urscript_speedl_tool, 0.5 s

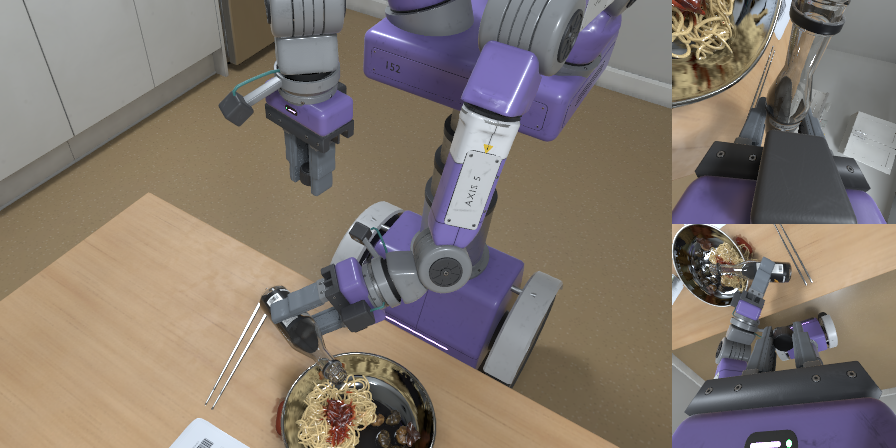R -30 479 564, 0 100 0, -71 0 70, 27. L -63 678 491, -90 42 -14, -42 -91 -5, 46. Camera 772, 0 71 71, 100 0 0

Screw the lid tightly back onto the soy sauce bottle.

speedl(in_tool([0.000, 0.000, 0.000, 0.00, 0.00, 0.00]), a=5) # right
rq_move(255) # right
speedl(in_tool([0.005, 0.010, -0.018, 0.01, 0.00, 0.33]), a=5) # left
rq_move(156) # left
